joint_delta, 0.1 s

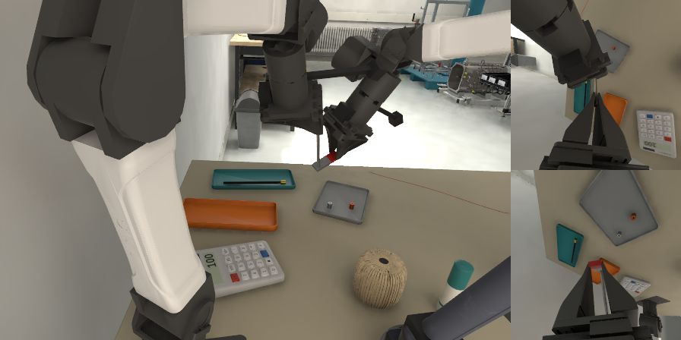R joints 38 14 89 52 78 -77, 406 -38 132, 20 41 -89, -84 -39 -37, 19. L joints 40 -9 101 55 95 113, 330 38 217, 47 -29 -84, -83 19 -53, 5. Camera -204 250 425, 87 -16 -47, -16 -99 3

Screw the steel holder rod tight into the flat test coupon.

R500500500500500499490 L496524463514499335495
